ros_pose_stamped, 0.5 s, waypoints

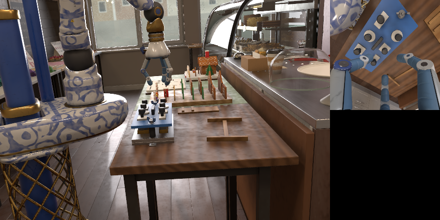R 327 -113 198, 1 -1 -100, 96 -29 1, 59, tips 0 -38 146, 33 19 146, -33 19 146. Base. Camera -173 -1152 411, 42 86 -27, 89 -46 -7
pose: {position: {x: 0.3267, y: -0.1132, z: 0.1981}, orientation: {x: 0.803, y: 0.596, z: 0.002, w: 0.006}}
gripper: {position: 0.0594}
thumb: {thumb_x: 0.0000, thumb_y: -0.0378, thumb_z: 0.1462}
index: {index_x: 0.0326, index_y: 0.0189, index_z: 0.1463}
middle: {middle_x: -0.0327, middle_y: 0.0188, middle_z: 0.1461}
base: {forward: 0.0000, left: 0.0000, turn_left: 0.000}

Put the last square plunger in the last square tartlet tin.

finished: true
